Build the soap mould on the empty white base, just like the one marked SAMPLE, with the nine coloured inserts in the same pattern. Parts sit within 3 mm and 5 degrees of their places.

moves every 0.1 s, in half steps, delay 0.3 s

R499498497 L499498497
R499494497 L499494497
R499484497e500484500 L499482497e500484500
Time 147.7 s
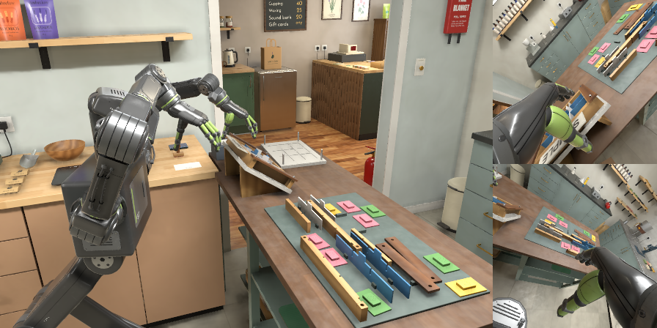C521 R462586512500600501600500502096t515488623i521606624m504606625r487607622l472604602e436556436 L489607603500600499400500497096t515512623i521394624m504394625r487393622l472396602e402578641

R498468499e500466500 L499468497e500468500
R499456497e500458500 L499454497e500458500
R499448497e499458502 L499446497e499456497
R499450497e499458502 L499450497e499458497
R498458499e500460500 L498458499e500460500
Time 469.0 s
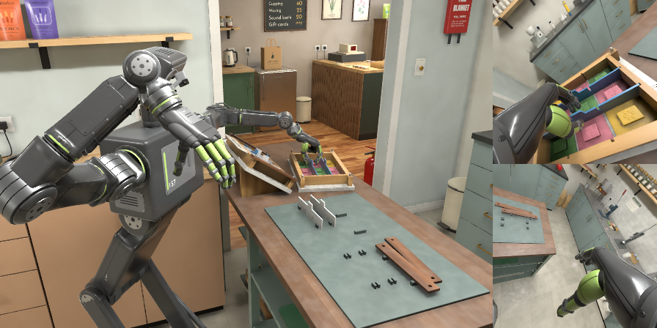C521 R477571423501600501591500459096t515488623i521606624m504606625r487607622l472604602e402567398 L568653650508600496401507490021t515471624i524435625m506436625r490460563l478460557e465600652

hold
L498496499m500499500r500500501l500501501
L497488498
L496480495
L498470474499498502500
L498462448501496503500
L496468423502496501500
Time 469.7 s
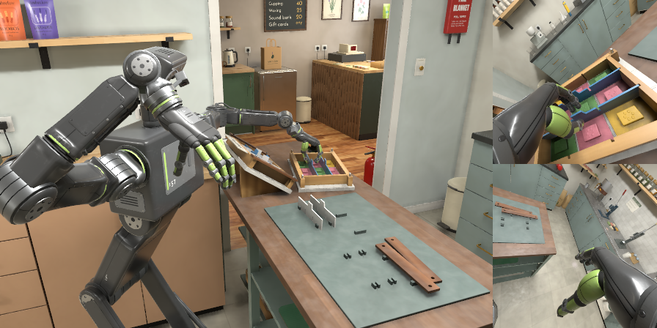C521 R477571423501600501591500459096t515488623i521606624m504606625r487607622l472604602e402567398 L568651650508600496401507490021t515471624i524435625m506435625r490460566l479461560e464599652

L494478407502494501500
L494488400501494503500e521498497
L494494397501494503500e532500495
L495496396501494503500
L494498397501494503500
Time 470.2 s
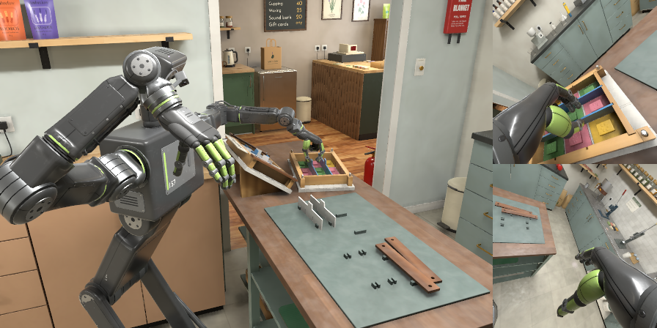C521 R477571422501600501591500459096t515488623i521606624m504606625r487607622l472604602e402567398 L567645630506600497401506486021t515471624i524435625m506435625r490460566l478461560e467598652

L495498399499494502500
L494498397499494502500
L494498397501492503500
L494498397501492503500
L494498397501494503500
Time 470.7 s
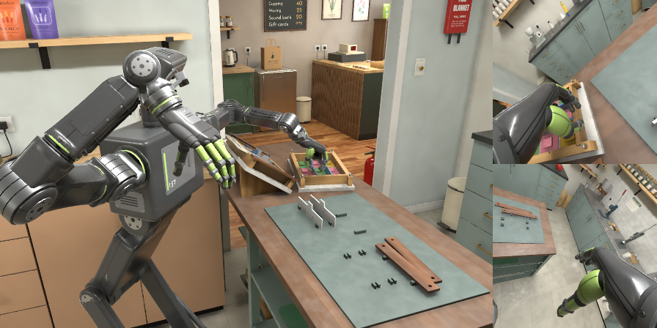C521 R477571422501600501591500459096t515488623i521606624m504606625r487607622l472604602e402567398 L565645602504600498402504480021t515471624i524435625m506435625r490460566l478461560e481595649

L495498399501494503500
Re498500499 L494500397498494503500e586480442
L493502399498494503500e583478433
L494502407501494503500
L494508419501496503500
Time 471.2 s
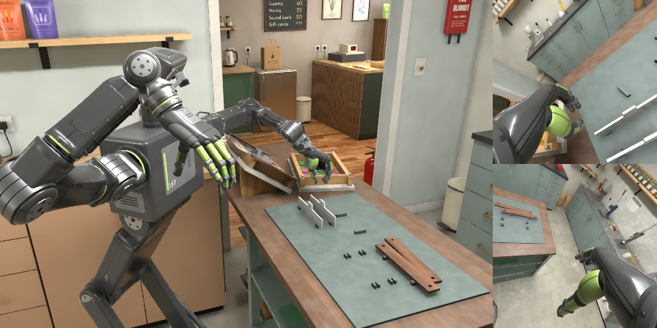C521 R477571422500600501591500459096t515488623i521606624m504606625r487607622l472604602e402567398 L564645574501600499404501474021t515471624i524435625m506435625r490460566l478461560e504591636

L494510443
L495514471500498500500
L497508491
hold
hold
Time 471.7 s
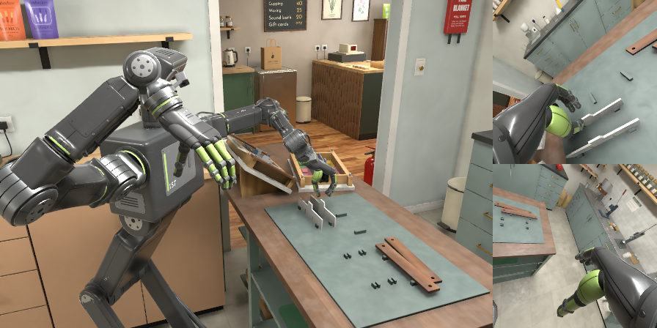C521 R477572422501600501591500459096t515488623i521606624m504606625r487607622l472604602e402567398 L563648555500600499405499470021t515471624i524435625m506435625r490460566l478461560e518589622

hold
hold
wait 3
L498500503
hold
hold
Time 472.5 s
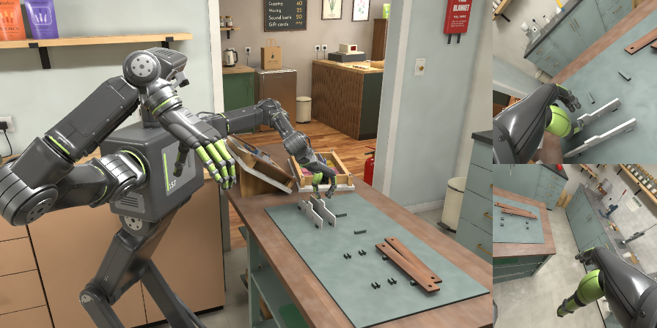C521 R477572422501600501591500459096t515488623i521606624m504606625r487607622l472604602e402567398 L563648555500600499405499470021t515471624i524435625m506435625r490460566l478461560e519589622

hold
L497504501t500499500i500501500m500501500
L497512501499500502500t501493498i499504499m500504499r500500499l500499499
L497522501t500497500i500502500m500502500r499500500
L497526501500502500500t501491498i499504499m500504499r500500498l501500498
L497524501t500501500i500501500m500501500r500500501l501500501
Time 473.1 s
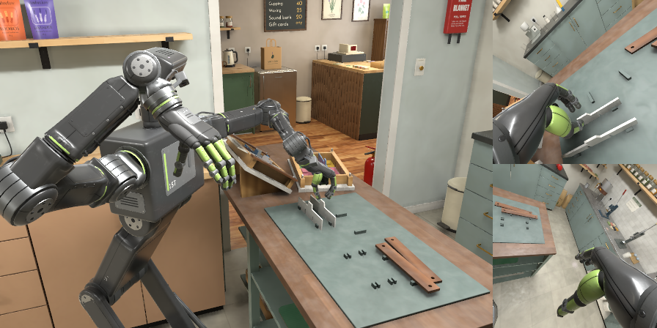C521 R477571422501600501591500459096t515488623i521606624m504606625r487607622l472604602e402567398 L562651555499600499405498470015t516467623i523438625m506437625r490460565l478461559e519590622

L499516502t500495499i500503499m500504499r500500499l500500499
L499506502t499505502i501498501m500499501r500500501l500500501
hold
hold
hold
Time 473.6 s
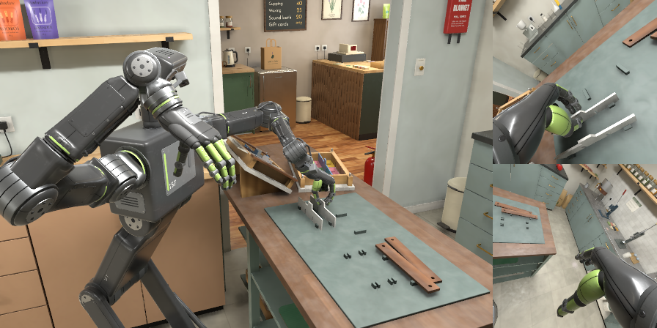C521 R477571422501600501591500459096t515488623i521606624m504606625r487607622l472604602e402567398 L562656555499600499404499471009t516464623i524440625m506440624r490460565l479461559e519592622

hold
hold
hold
Lt500494500i500506500m500505500
hold
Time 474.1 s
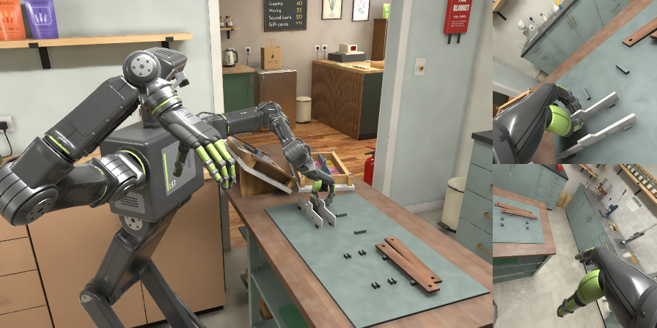C521 R477571422501600501591500459096t515488623i521606624m504606625r487607622l472604602e402567398 L562656555499600499404499471016t515469625i524438626m506438625r490460566l479461559e519592622

Lt500494500i500506500m500505500
Lt500494500i500506500m500505500
Lt500494500i500506500m500505500
Lt500499499i499502499m500506499
Lt501491497i498505498m500503498
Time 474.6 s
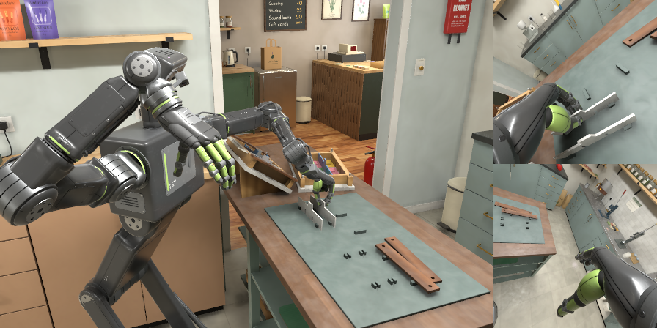C521 R477571422501600501591500459096t515488623i521606624m504606625r487607622l472604602e402567398 L562656555499600499404499471003t515462625i524445626m506444626r490460566l479461559e519592622

Lt502482493i498507496m500505496r500500497l500500497
L500500500t503476490i498510496m500507495l501500497
Lt502478491r500500497
L497494501i497511496m499509496r500500497l501499498
L497486501t502480492l500500498
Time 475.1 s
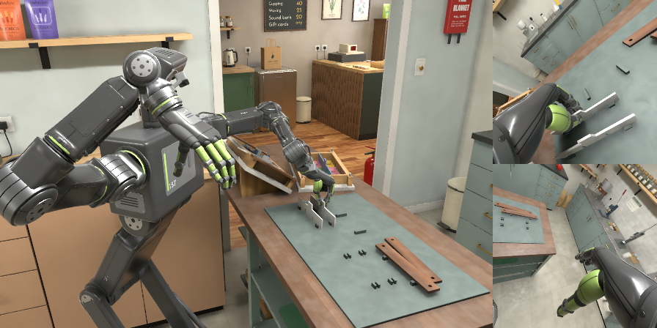C521 R477572422501600501591500459096t515488623i521606624m504606625r487607622l472604602e402567398 L562656555499600499404499471000t515460624i524446626m507446625r490460563l479461557e519592621

L497476501r500500497l500500498
L497466501r500500497l500500498
L499462502
L499468502m499509495r500499498l500499498
L497480501e499484502
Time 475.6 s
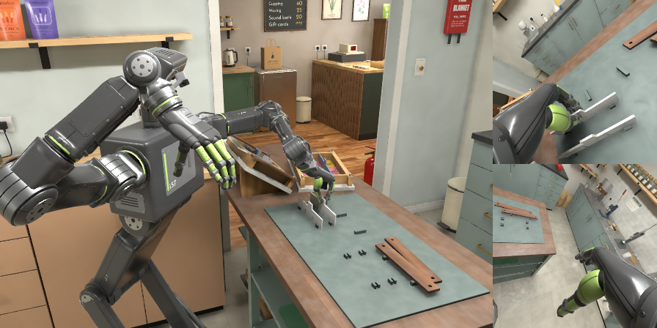C521 R477572422501600501591500459096t515488623i521606624m504606625r487607622l472604602e402567398 L562651555499600499404499471000t515460624i524446626m506446625r490460559l479460554e518591622

Le501490498
Lr500499499l500499499
hold
hold
Lr499499499
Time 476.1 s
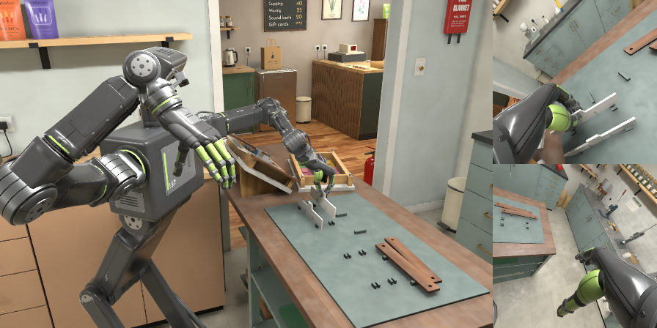C521 R477572422500600501591500459096t515488623i521606624m504606625r487607622l472604602e402567398 L562647555499600499404499471000t515460624i524446626m506446625r490459557l478459551e518589622

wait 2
L499482502
L501464506500498500500
L509446516500492500500
L519434532500486500500
L532440557500476500500
L542458581501468498500
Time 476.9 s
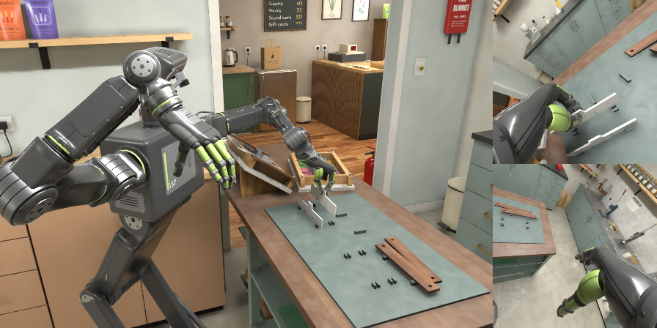C521 R477572422501600501591500459096t515488623i521606624m504606625r487607622l472604602e402567398 L563642556499600499405499469000t515460624i524446626m506446625r490458556l478458551e517587623

L545476592503464499500
L543488598503462499500e483500518
L538496602503460499500e483498518
L531496602502462497500
L523498606504462498500
